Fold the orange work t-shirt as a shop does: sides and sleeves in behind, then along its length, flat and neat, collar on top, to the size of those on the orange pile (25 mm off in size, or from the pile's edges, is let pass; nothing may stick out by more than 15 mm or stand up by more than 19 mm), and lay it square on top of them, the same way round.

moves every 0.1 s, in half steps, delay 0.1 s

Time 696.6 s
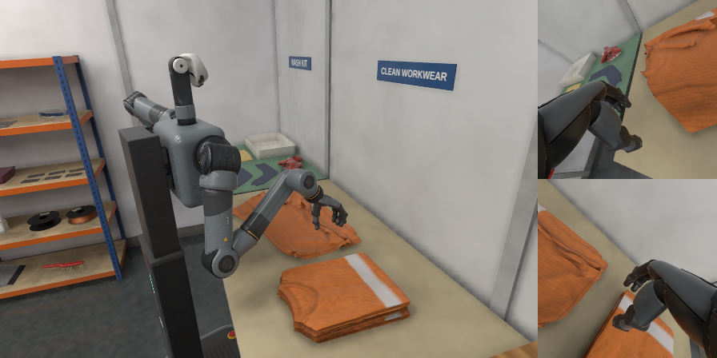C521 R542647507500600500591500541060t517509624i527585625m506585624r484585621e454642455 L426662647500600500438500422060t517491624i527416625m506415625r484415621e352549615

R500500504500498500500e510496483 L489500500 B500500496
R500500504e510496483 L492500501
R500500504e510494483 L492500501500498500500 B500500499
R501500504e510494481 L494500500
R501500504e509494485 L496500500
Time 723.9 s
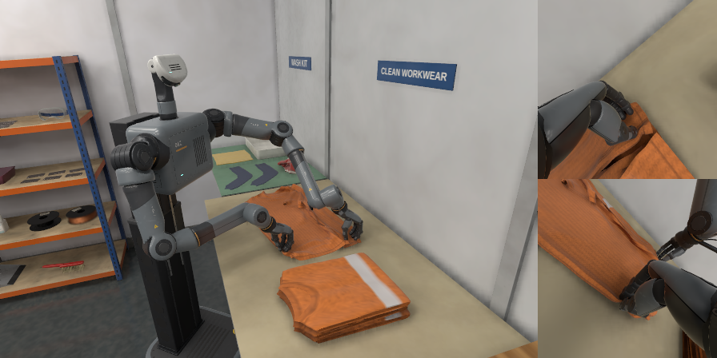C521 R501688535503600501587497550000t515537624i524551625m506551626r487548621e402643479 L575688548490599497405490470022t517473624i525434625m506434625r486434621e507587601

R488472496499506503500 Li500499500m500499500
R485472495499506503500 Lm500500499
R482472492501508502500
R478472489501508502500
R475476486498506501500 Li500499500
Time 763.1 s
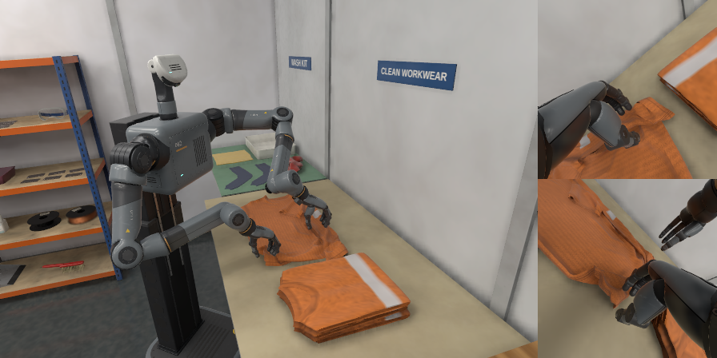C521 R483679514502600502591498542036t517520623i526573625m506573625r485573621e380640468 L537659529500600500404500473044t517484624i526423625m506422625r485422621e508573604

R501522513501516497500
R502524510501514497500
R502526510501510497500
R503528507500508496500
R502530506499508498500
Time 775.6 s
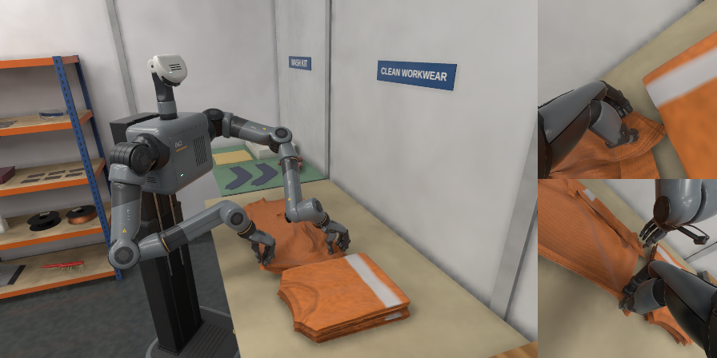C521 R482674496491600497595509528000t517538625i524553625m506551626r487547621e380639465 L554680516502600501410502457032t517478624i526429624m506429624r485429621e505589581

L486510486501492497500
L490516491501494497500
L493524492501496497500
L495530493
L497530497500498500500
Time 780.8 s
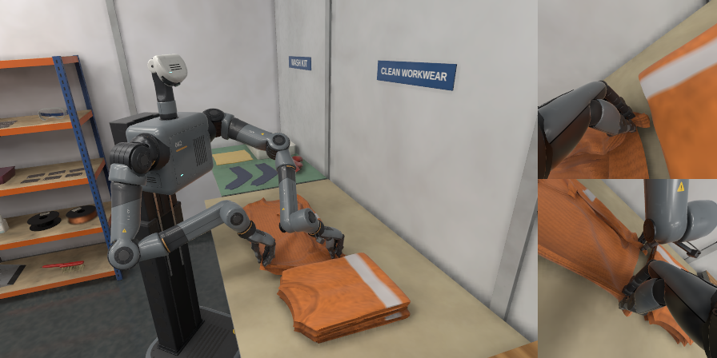C521 R482674496491600498595509528000t517538625i524553625m506551626r487547621e380639465 L553683516512599505411513456001t516464625i524446626m506446626r487451621e503593578

L512464514504512494500
L517462517503510492500e512468525
L523464519503510492500e512468519
L527462519503508492500
L529464519503506492500
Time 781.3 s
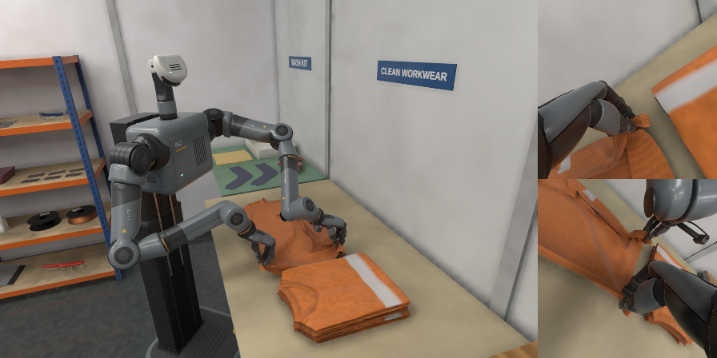C521 R482674496491600498595509528000t517538625i524553625m506551626r487547621e380639465 L557673520519598507408520466001t516464625i524446626m506446626r487452621e507585585

L518478512502504495500
L506494504
hold
L500500500
hold
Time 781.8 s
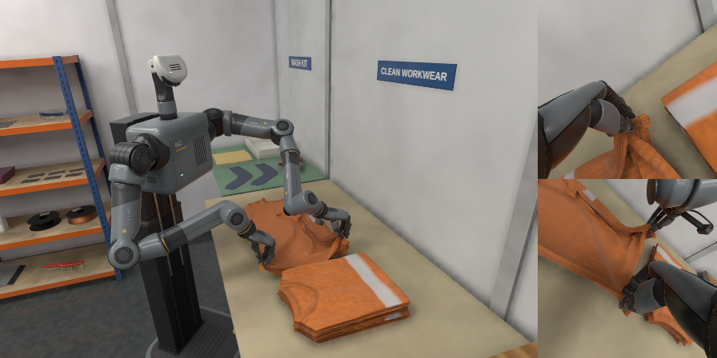C521 R482674496491600497595509528000t517538625i524553625m506551626r487547621e380639465 L561668523523597508408524469001t516464625i524446626m506446626r487452621e508582588

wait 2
L505496502501500497500t502478492
L510494503t502480493i499510496m500508496
L512492504501502497500t502482494i499509497m500507497
L512492504t502483495i499508497
L512492504
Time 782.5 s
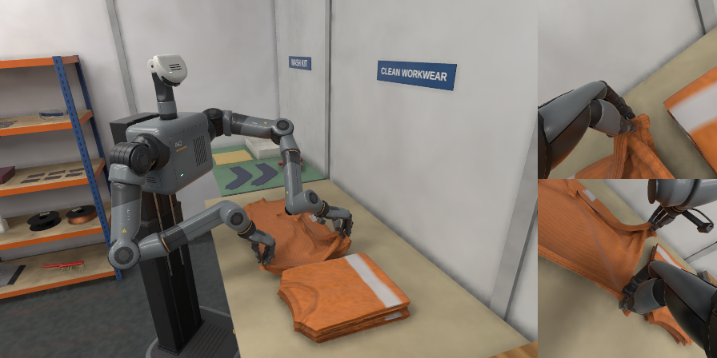C521 R482674496491600497595509528000t517538625i524553625m506551626r487547621e380639465 L564667524525597508408526470002t516464625i524446626m506446626r487452621e508582588

L512492504499502498500t501484495i499507497
L510492504501502497500
L510494504501500497500t501485496m500506497
L512492504501500497500
L512492504501502497500
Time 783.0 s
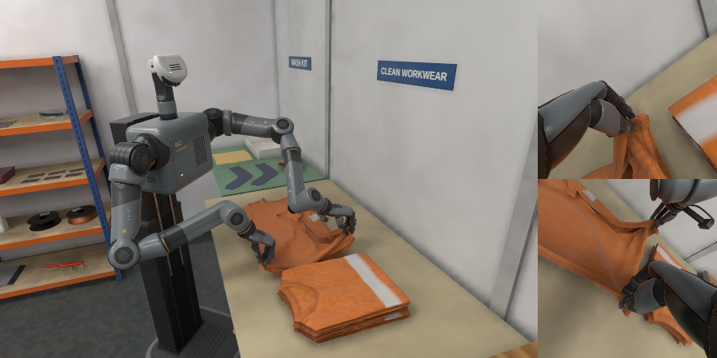C521 R482674496491600497595509528000t517538625i524553625m506551626r487547621e380639465 L567665525526596509408528471002t516464625i524446625m506446626r487452621e508581589

L512492504i499507498
L512492504501500497500t501486496
L512492504500500496500
L510492504
L510492504499502498500
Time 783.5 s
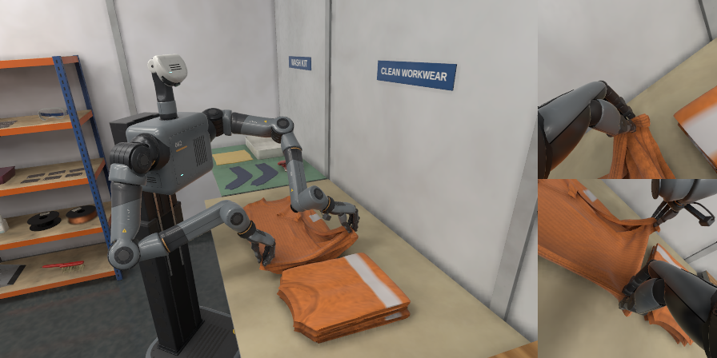C521 R482674496491600497595509528000t517538625i524553625m506551626r487547621e380639465 L570663526529595509409530472002t516464625i524446626m506446626r487452621e508580590

L512492502
L507496501
L503498501502500499500
hold
hold
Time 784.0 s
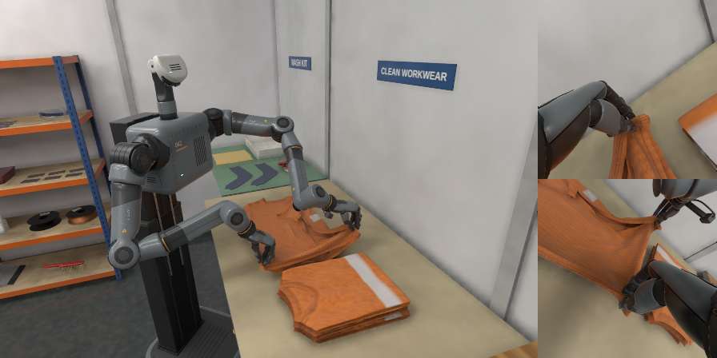C521 R482674496491600497595509528000t517538625i524553625m506551626r487547621e380639465 L572662526530595509409531473002t516464625i524446626m506446626r487452621e508580590

hold
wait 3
L513506499499502498500
R499500498 L525512498500502496500e497508488
R499500498501500497500 L530514501500502496500e498510484
L532512498500502496500e497512482
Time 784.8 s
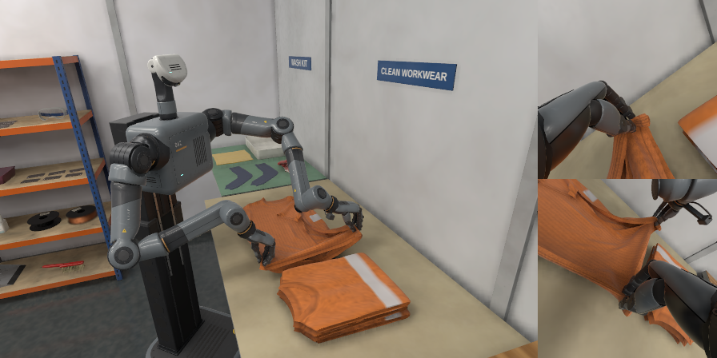C521 R482674496492600498595509528000t517538625i524553625m506551626r487547621e379638465 L576664526532594509409533474002t516464625i524446626m506446626r487452621e508581588

R499502498 L528514500500502496500
L523514499
R499502498 L519514499501502497500
R499502498499500498500 L518514497
R499504498 L516516496499500498500
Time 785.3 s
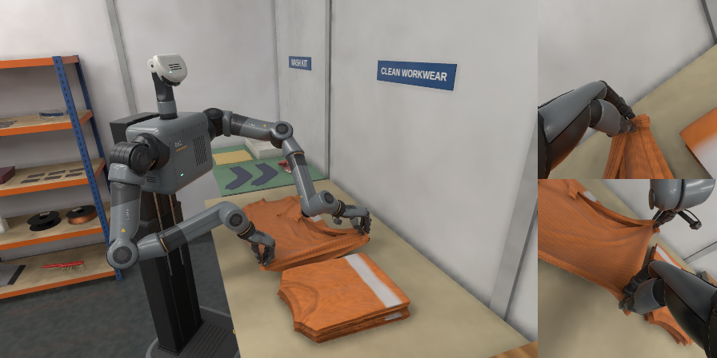C521 R482674495493600498596508528000t517538625i524553625m506552626r487547621e379638465 L582667526534594509410535475002t516464625i524446626m506446626r487452621e507585585

R499504498502500499500 L512516497
R497508499502500499500 L510516498
R497510499m500490495 L512516497
R497512499 L509518496
R497514499499500498500 L507518497
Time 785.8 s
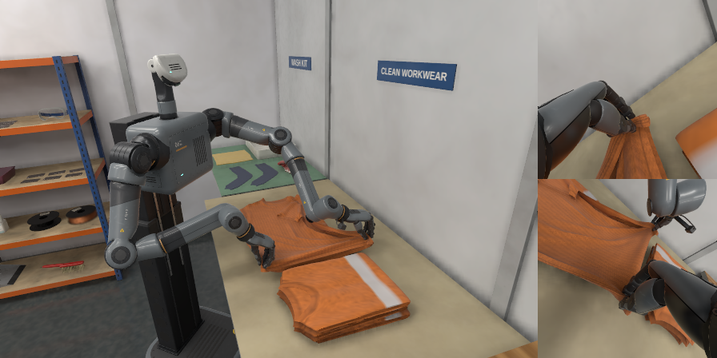C521 R482676495494600498596506529000t517538625i524553625m506552626r487547621e378638465 L585672525534593509410536475002t516465625i524445626m506447626r487452621e505590581

R497514499 L507518495
R497514499 L505516496
R499510498 L501510497
hold
hold
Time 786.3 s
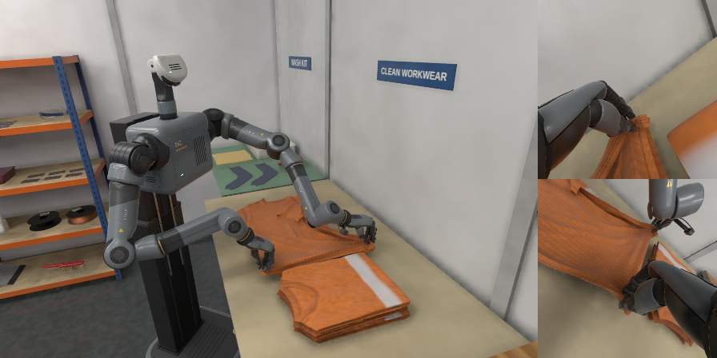C521 R482679495495600498596506529000t517538625i524553625m506552626r487547621e376638465 L587676524534593509410536475002t516465625i524445626m506447626r487452621e503594577

hold
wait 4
R498510501 L501510504
R497522503502500499500t502521492 L500518504t502482494i499510496m500506497
R498526505 L500516504t502477492i499512495m500508496
R498526505m500491496 L500510504
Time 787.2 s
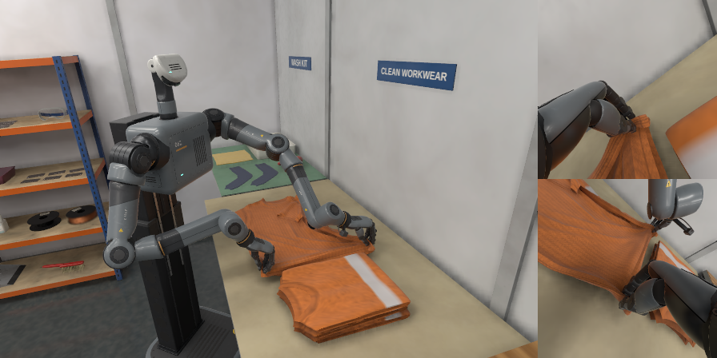C521 R482682495495600499596505529000t517538625i524553625m506552626r487547621e376638466 L587678524534593509410536475002t516465625i524446626m506447626r487452621e502596577

R498524505t501520493i499489496 L500508504
R498520505 L497506503
R497514503
R499510503 L496498500
L488488498501500502500e510480504
